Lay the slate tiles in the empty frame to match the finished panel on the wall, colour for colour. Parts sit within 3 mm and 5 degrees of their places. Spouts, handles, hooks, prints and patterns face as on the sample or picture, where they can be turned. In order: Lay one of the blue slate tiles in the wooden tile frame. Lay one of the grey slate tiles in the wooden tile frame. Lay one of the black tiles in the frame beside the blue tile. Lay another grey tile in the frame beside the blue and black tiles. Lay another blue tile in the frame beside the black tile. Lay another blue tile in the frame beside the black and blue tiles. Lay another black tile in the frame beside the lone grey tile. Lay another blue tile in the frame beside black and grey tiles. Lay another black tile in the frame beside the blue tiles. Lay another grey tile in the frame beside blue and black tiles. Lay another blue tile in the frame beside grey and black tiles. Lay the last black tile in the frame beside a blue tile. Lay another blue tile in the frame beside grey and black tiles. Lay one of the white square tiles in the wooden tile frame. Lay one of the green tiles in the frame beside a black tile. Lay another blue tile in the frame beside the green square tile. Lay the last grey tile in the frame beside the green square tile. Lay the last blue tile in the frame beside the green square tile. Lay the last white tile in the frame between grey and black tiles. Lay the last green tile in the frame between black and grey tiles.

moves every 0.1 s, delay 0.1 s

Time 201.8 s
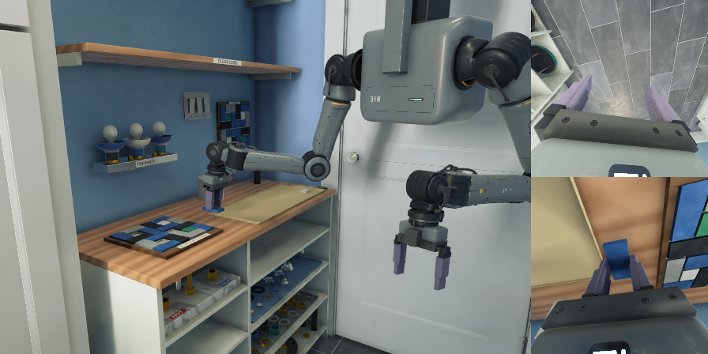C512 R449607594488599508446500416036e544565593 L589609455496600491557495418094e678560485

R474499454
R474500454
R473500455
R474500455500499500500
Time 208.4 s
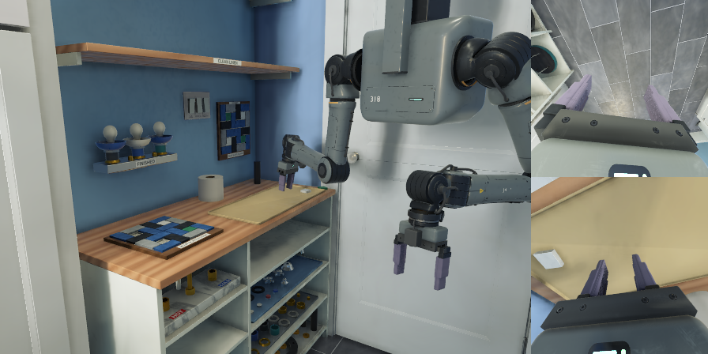C512 R528609681489599510433500426045e560569592 L589609455496600491557495418094e678560485

R538500535
R536500532501502499500
R532500528
R524501520500502500500
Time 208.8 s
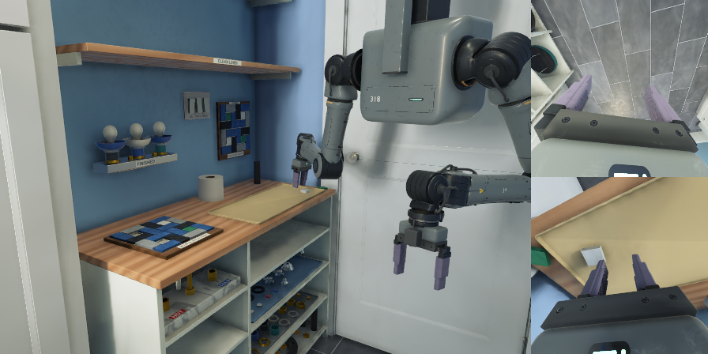C512 R544609696489599510431500427045e559567602 L589609455496600491557495418094e678560485

R515501514
R507504507
R503506502
hold
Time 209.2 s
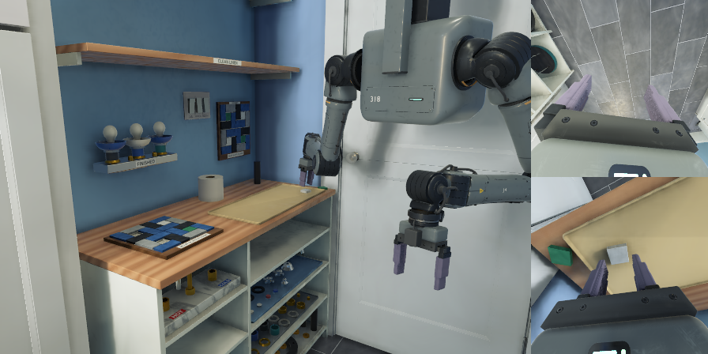C512 R550610701489599510430499428045e559566605 L589609455496600491557495418094e678560485

R500502499
R499500500
hold
R500500500
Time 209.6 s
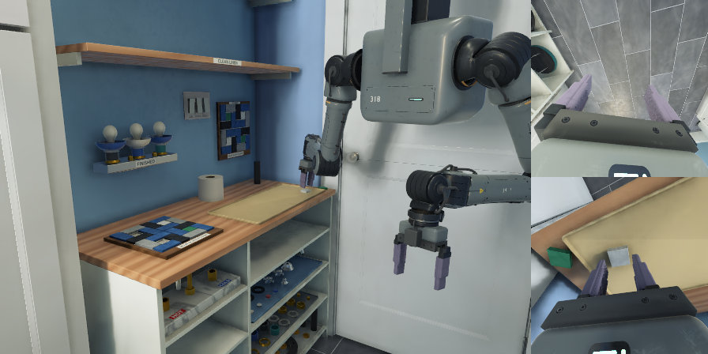C512 R550611701489599510430500428045e559566605 L589609455496600491557495418094e678560485

hold
R500503500
R500507500
R500509500
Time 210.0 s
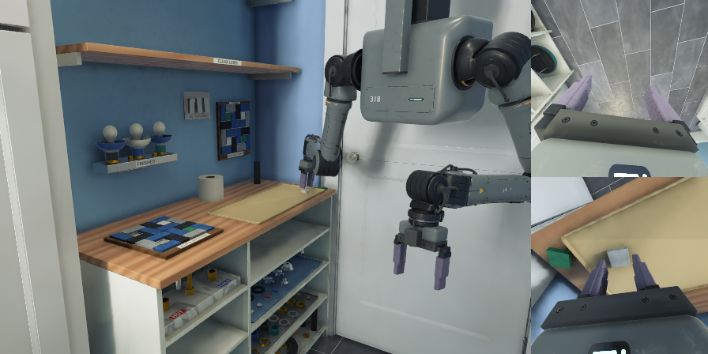C512 R550613701489599510430500428045e559566605 L589609455496600491557495418094e678560485

R500510500500500499500
R500507500
R500503500
hold
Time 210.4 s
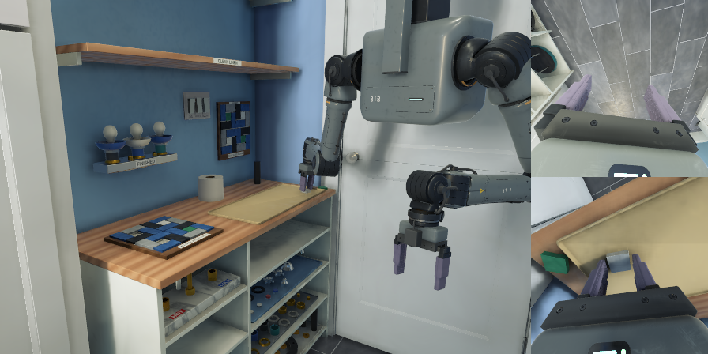C512 R550616701490599510430500428045e559566605 L589608455496600491557495418094e678560485

hold
R500500500500500500460
R500500500500500500460
R500500500500500500460
hold
R500500500500500500460
R500500500500500500490
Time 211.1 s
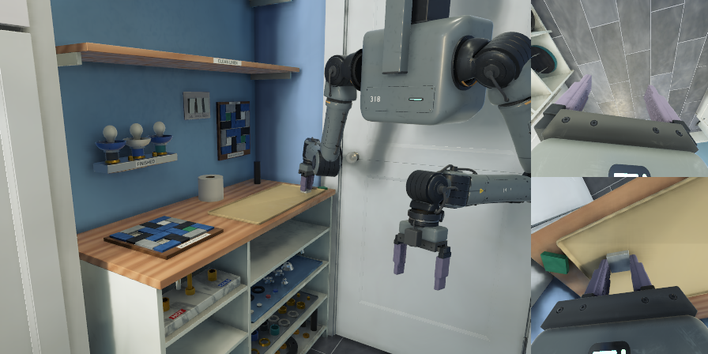C512 R550616701490599510430500428036e559566605 L589608455496600491557495418094e678560485

R500500500500500500490
R500500500500500500490
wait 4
R500492500
R499485499
R495484495500499500500
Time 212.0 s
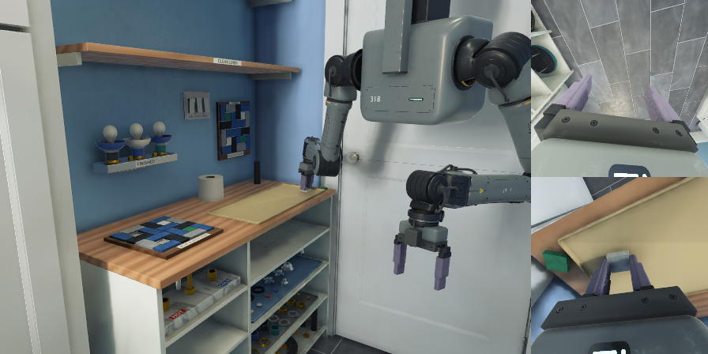C512 R550612701490599510430500428036e559566605 L589608455496600491557495418094e678560485

R489487489
R480491481500499500500
R473493474500499500500
R467495468499498501500
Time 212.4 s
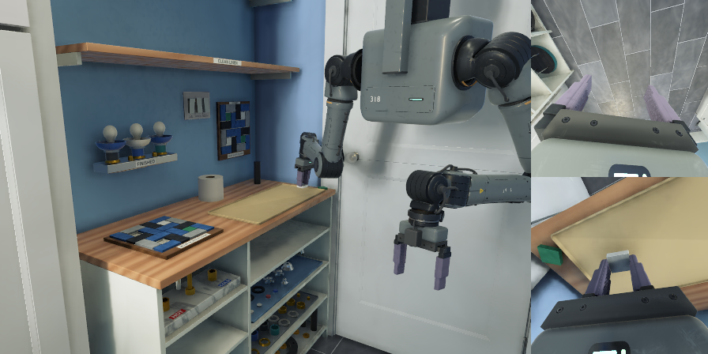C512 R542608693490599511431501427036e560568599 L589609455496600491557495418094e678560485

R464497465e508504479
R463499464500499500500e511503480
R464500463500498500500e511503481
R464500462e510502483
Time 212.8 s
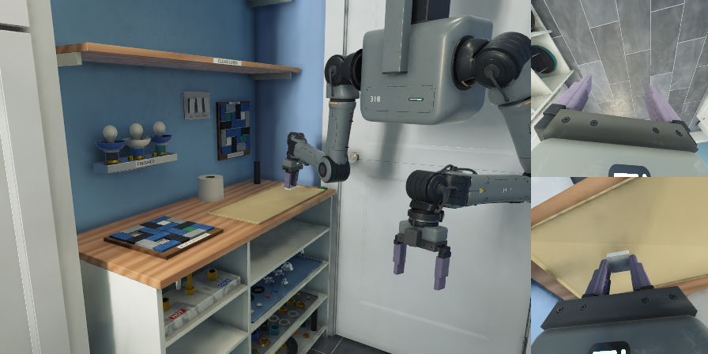C512 R526607677490599510433501426036e565569590 L589609455496600491557495418094e678560485

R464500462500499500500
R464500463500498500500
R464500463
R464500462499498501500
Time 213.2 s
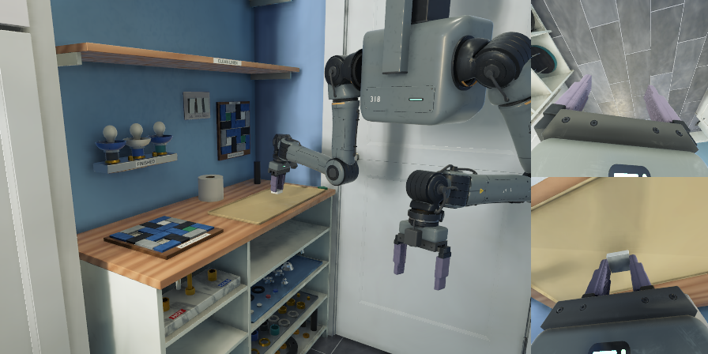C512 R510607660490599510435501424036e570569586 L589608455496600491557495418094e678560485

R466500461
R466500461
R466499461500498500500
R466499461
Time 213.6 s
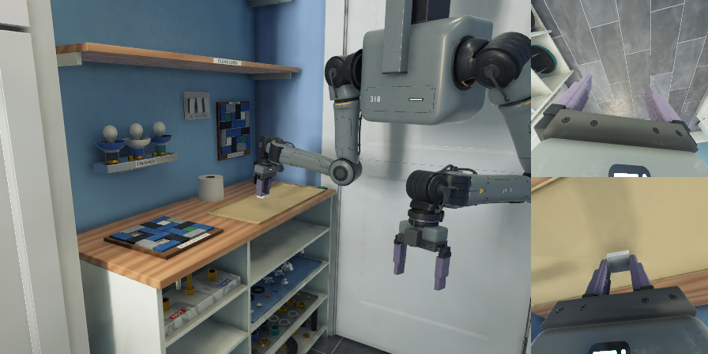C512 R497607645489599510436501423036e573569587 L589608455496600491557495418094e678560485

R466499461499498500500
R467500460
R467500460500499501500
R468500459500498501500
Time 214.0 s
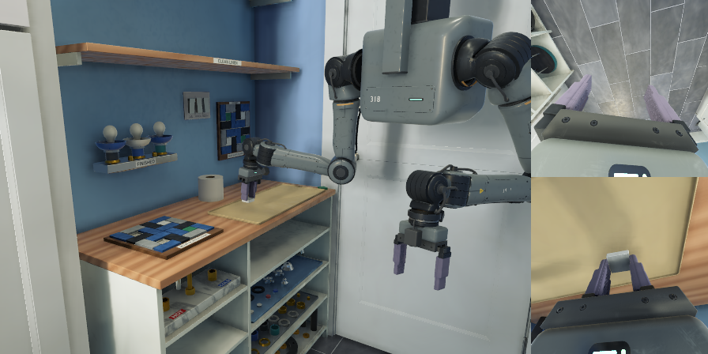C512 R480607625489599509438501422036e570569594 L589608455496600491557495418094e678560485

R468499459
R468499459499498500500
R468499458
R469500458500499500500
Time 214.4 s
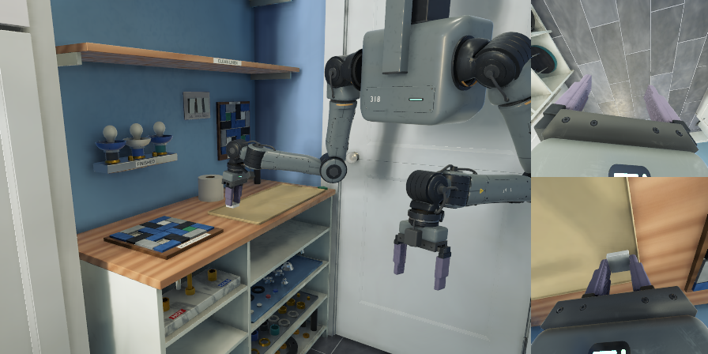C512 R468607609489599509440500420036e563568596 L589609455496600491557495418094e678560485

R470500458500498500500
R470499458
R470499457499498501500
R471500456
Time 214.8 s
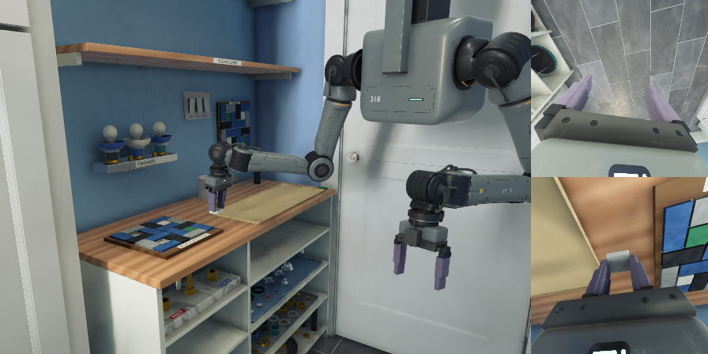C512 R452607588489599509442500418036e546566593 L589609455496599491557495418094e678560485

R471500456
R471499457500498500500
R472499456
R473500456
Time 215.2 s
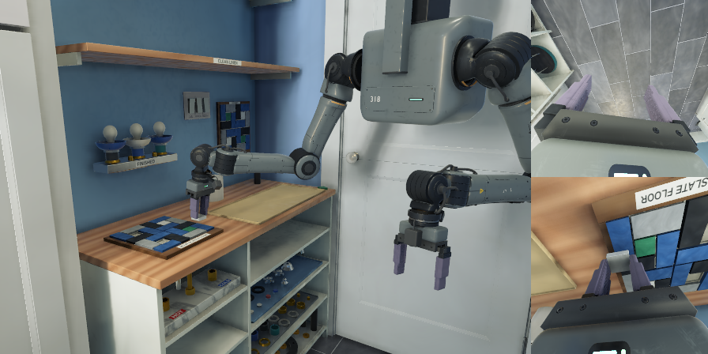C512 R440607569489599509444501417036e532562585 L589609455496599491557495418094e678560485

R473500455499498500500
R473500455
R474500456500498501500
R477501459
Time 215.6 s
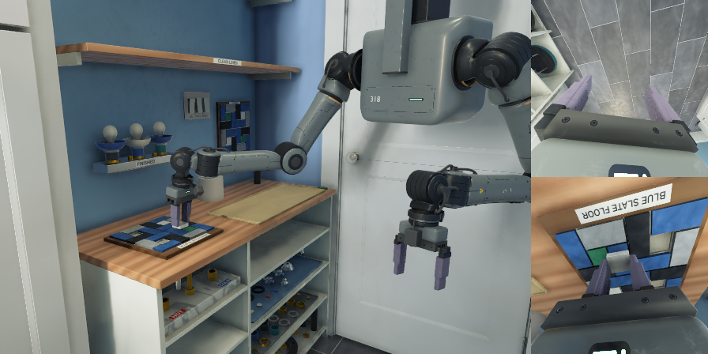C512 R429607552489599508445501416036e522556575 L589608455496599491557495418094e678560485

R480502464
R485503473499499500500
R490504482499498500500
R496506492
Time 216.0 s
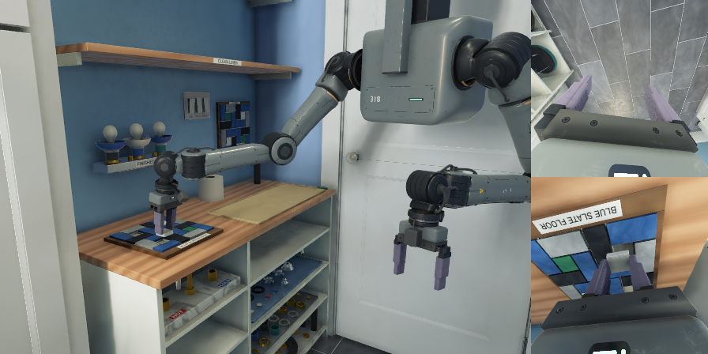C512 R421609537488599507447500415036e511545562 L589608455496599491557495418094e678560485

R499507498
hold
R500501500
hold
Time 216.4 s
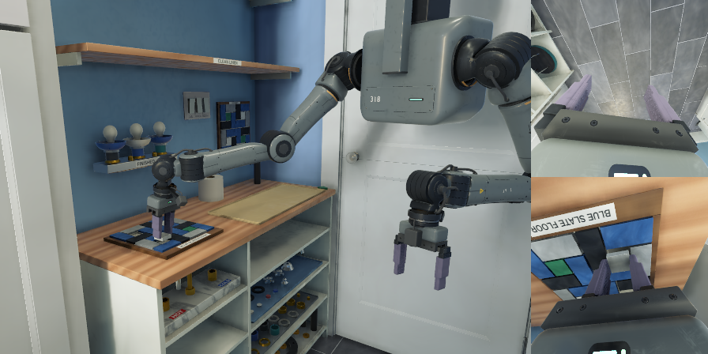C512 R420611536488599507448500415036e511544561 L589609455496600491557495418094e678560485

hold
R500502500
R500505500
R500506500
R500506500
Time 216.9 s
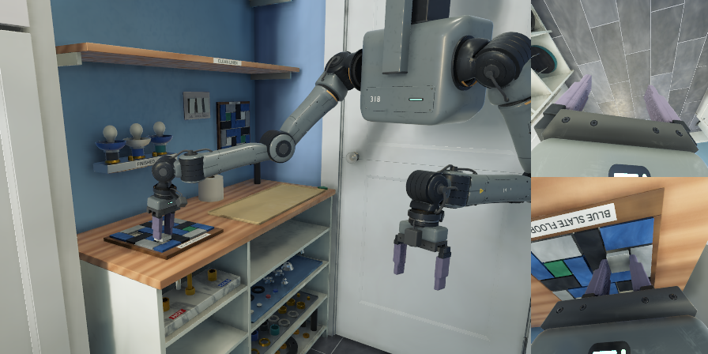C512 R420612536488599507448500415036e511544561 L589608455496600491557495418094e678560485

R500504500
R500503500
R500502500
hold
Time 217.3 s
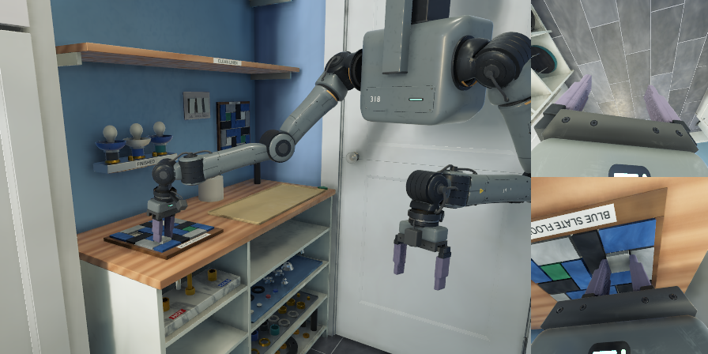C512 R420614536488599507448500415036e510543561 L589608455496600491557495418094e678560485

hold
R500500500501500500510
hold
hold
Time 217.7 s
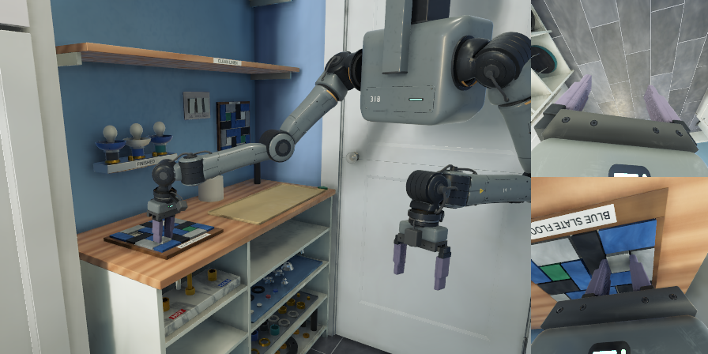C512 R420614536488599508448501415036e510543560 L589609455496600491557495418094e678560485

hold
hold
hold
R500494500
R500489502500501500500
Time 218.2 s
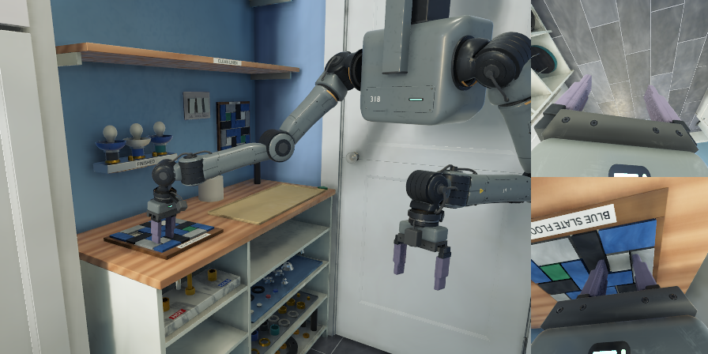C512 R421613536488599508448501415046e510543561 L589609455496600491557495418094e678560485

R503490508500504500500
R507494516501507500500
R511496527502510500500
R515497536502513500500
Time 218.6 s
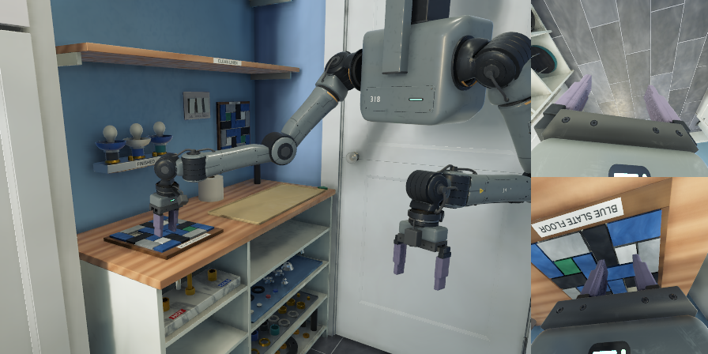C512 R422610541488599510441501419046e512546563 L589608455496600491557495418094e678560485

R519498544502514500500
R522499548503514499500
R523500549503513499500
R523500549502513500500
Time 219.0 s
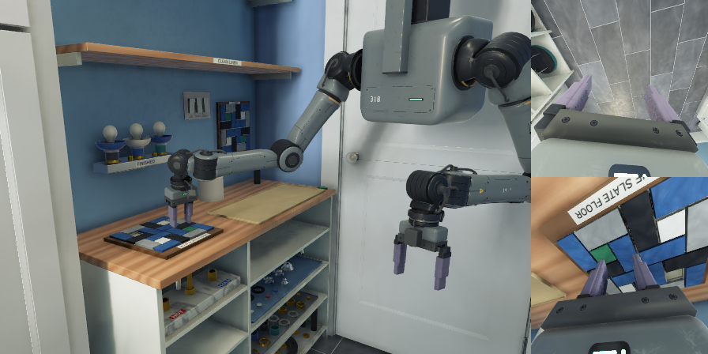C512 R433609563492598516424504435046e521556580 L589608455496600491557495418094e678560485

R525501549502514500500
R526501549503514499500
R526500548503514499500
R526500548502514499500
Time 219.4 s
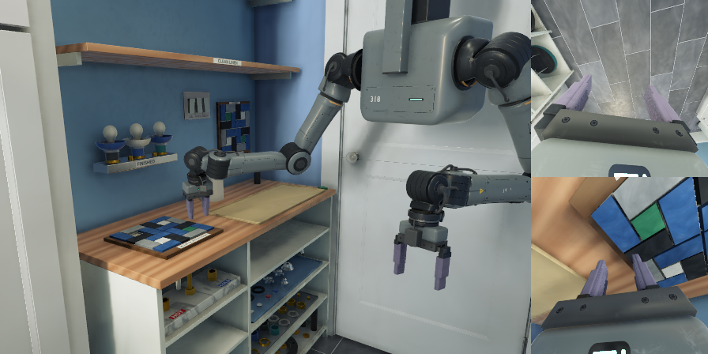C512 R443609582495598520413506450046e528559592 L589608455496600491557495418094e678560485

R527500547502514499500
R528500546503513499500
R529500546503513499500
R530500546503514500500
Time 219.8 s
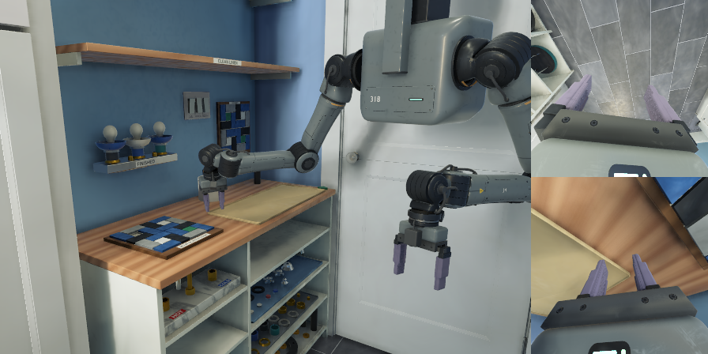C512 R456609606501597524404508472046e539560609 L589608455496600491557495418094e678560485

R530501545502514500500
R531501545502514499500
R532500544503513499500
R532499544503513499500
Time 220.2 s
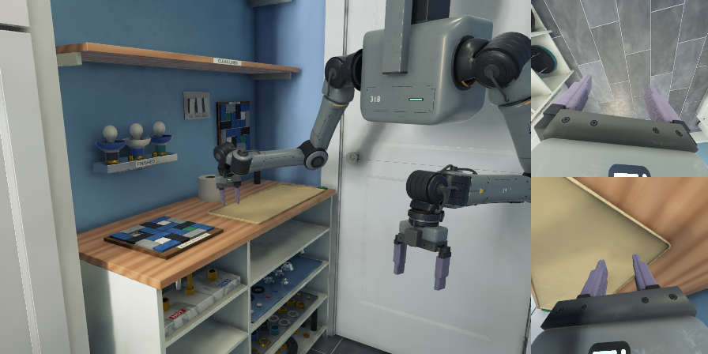C512 R470609625507596527401509493046e550559620 L589608455496600491557495418094e678560485

R533500543502514499500
R534500542502514500500
R535500541503514500500
R536501541503513499500e522493515
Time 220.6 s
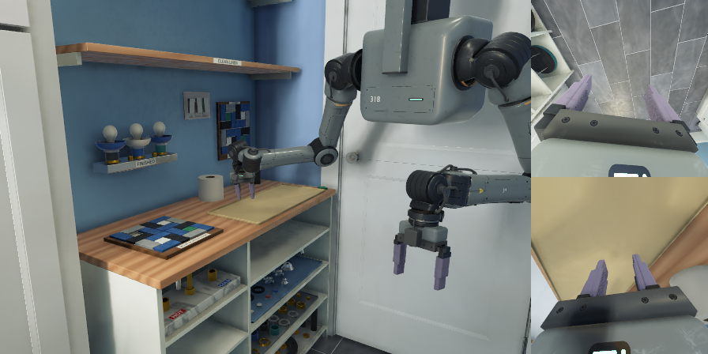C512 R486609644513595528401509514046e562557626 L589608455496600491557495418094e678560485

R536500540503513499500
R536500540503514499500
R537500539502514499500
R538500538502514500500
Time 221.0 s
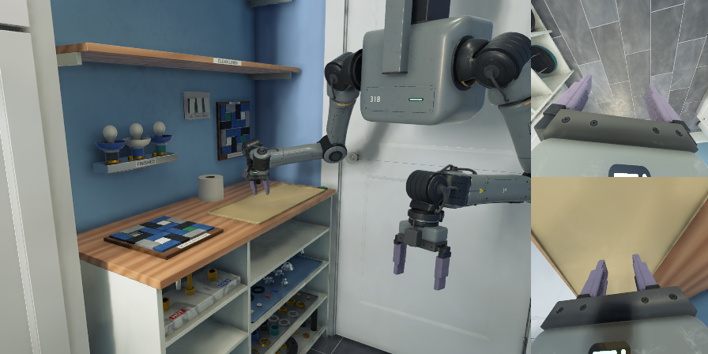C512 R500609660519594528406509532046e569555630 L589609455496600491557495418094e678560485

R539500538503513500500
R540500538503513499500
R540500537503514499500
R539500536503514500500
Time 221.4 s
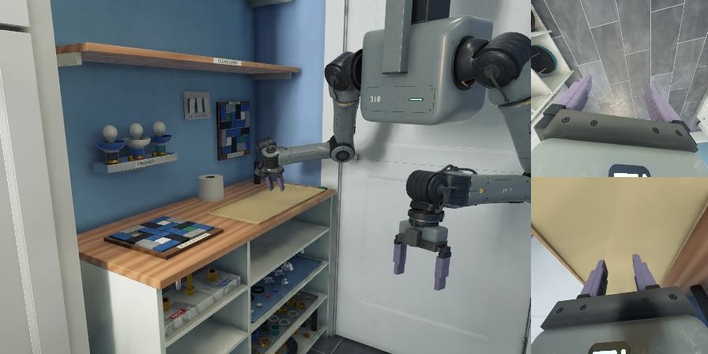C512 R519608678526593527416508554046e579555630 L589608455496600491557495418094e678560485

R540500535502513500500
R541500534502513499500
R542500534503514499500
R542499533503514499500
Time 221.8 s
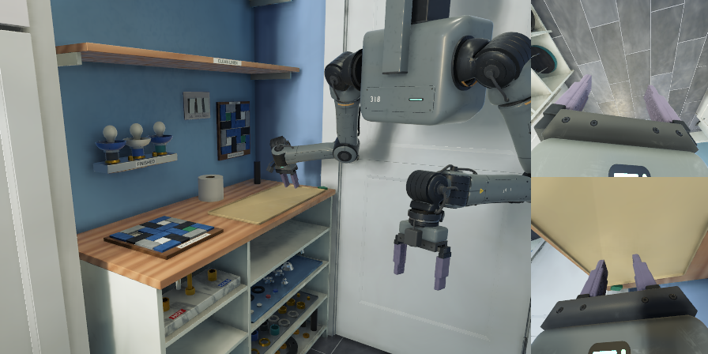C512 R538609694531592523429506571046e582555628 L589608455496600491557495418094e678560485

R543500532503513499500
R543500532503513500500
R543500531503514500500
R542500530503513499500
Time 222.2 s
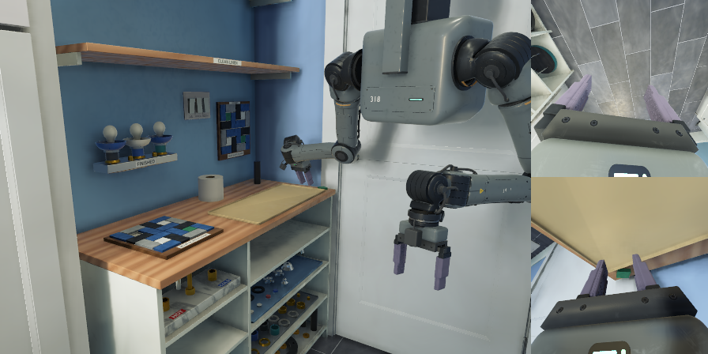C512 R557609707536591520446503584046e580555628 L589608455496600491557495418094e678560485

R540500528503513499500
R535501524502513500500
R525502517502511500500
R516502511502509499500
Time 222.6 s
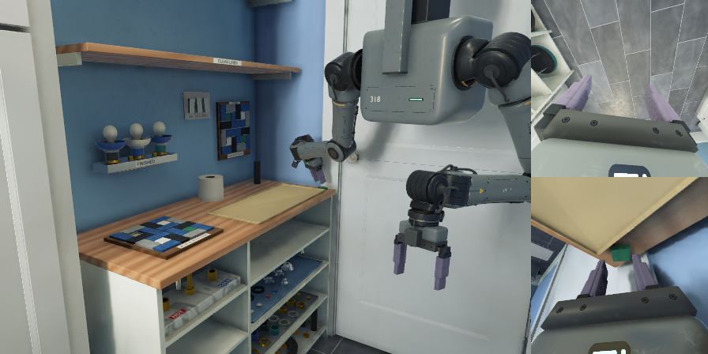C512 R573609718540591515463501593046e576554631 L589609455496600491557495418094e678560485

R508504505
R502506502501501500500
hold
R499502500
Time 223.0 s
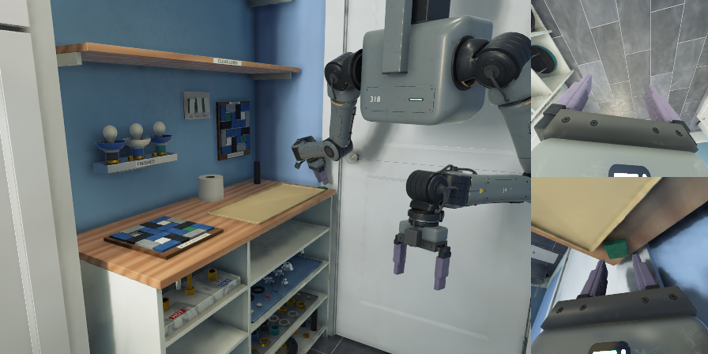C512 R575611719541590514467500594046e573554632 L589608455496600491557495418094e678560485

hold
hold
R501504500
R502509499500499500500
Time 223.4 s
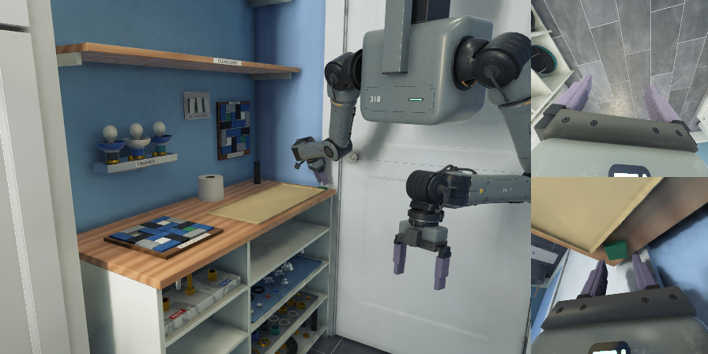C512 R575612719541590514467500594046e573554632 L589609455496600491557495418094e678560485

R501510499
R500509499
R499505500
hold
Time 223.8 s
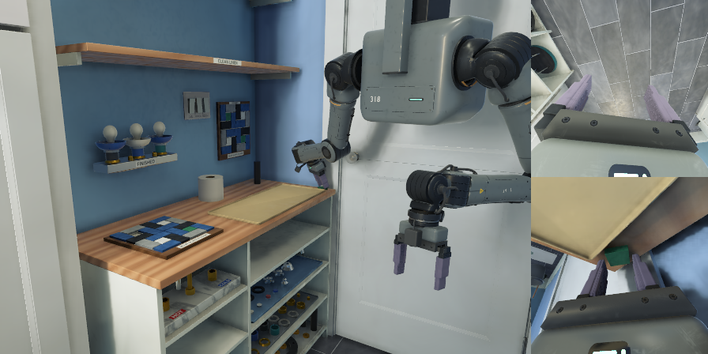C512 R575616719541590514466500594046e571555630 L589608455496600491557495418094e678560485

hold
R500500500500500500460
R500500500500500500460
R500500500500500500460
hold
R500500500500500500461
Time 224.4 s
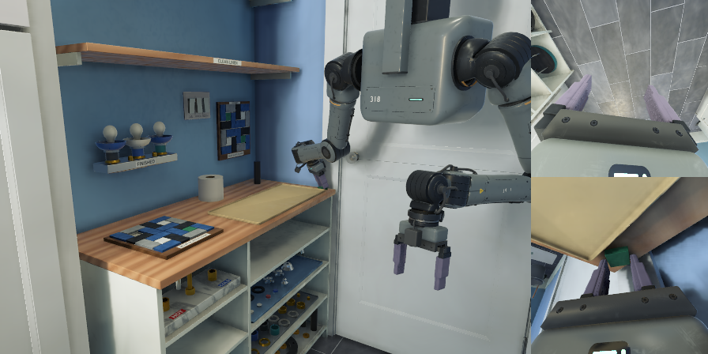C512 R575616719541590515466500594036e571555630 L589609455496600491557495418094e678560485

hold
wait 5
R500492500
R500484500
R501479501
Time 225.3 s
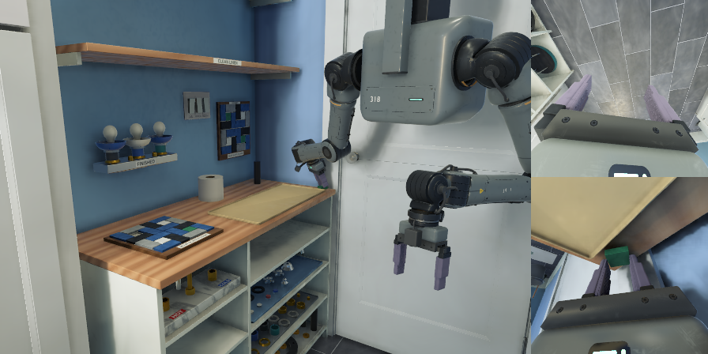C512 R575612719541590515466500594036e573554631 L589608455496600491557495418094e678560485

R501479501
R500486500
hold
hold
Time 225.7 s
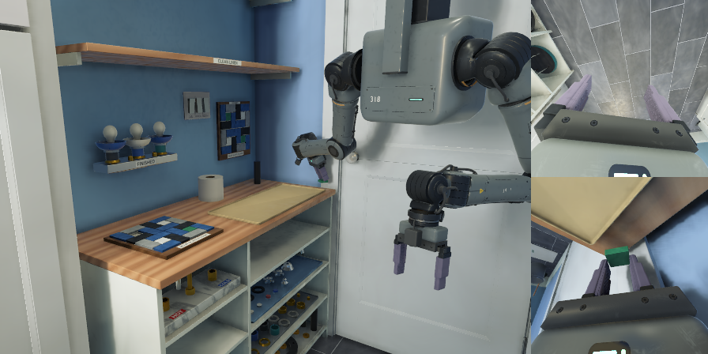C512 R575606719541590515466500594036e577552633 L589609455496600491557495418094e678560485

hold
B501500500
B506503498
B516508495
B527513491
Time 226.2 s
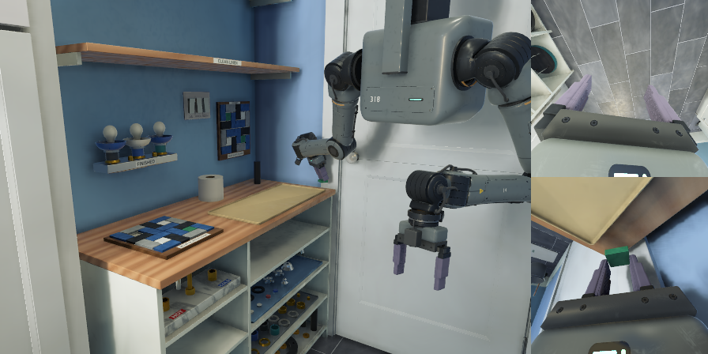C512 R575606718541590515466500594036e576552630 L588609455496600491556495418094e676560482

B537517488
B545520485
B552523483
B556525481
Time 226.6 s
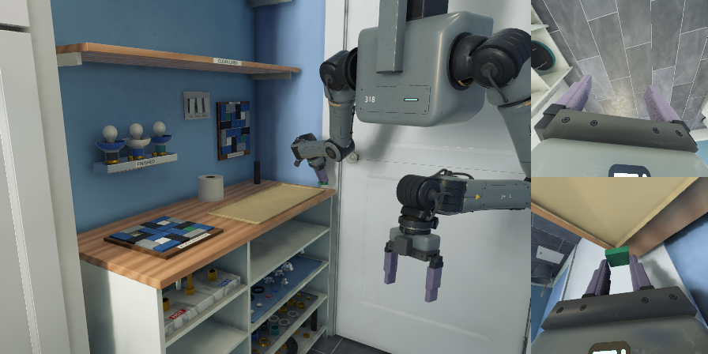C512 R573606702541590513470500595036e570552614 L575609439495600491553495415094e663560461

B558526480
B557526481
B554525482
B550523483
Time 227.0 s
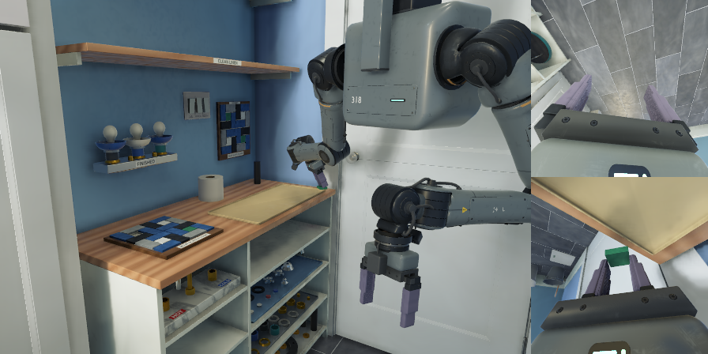C512 R568606680542590510476500597036e560553592 L555608416495599491548495412094e644560434

B543519485
B535515489
B525511492
B514507495
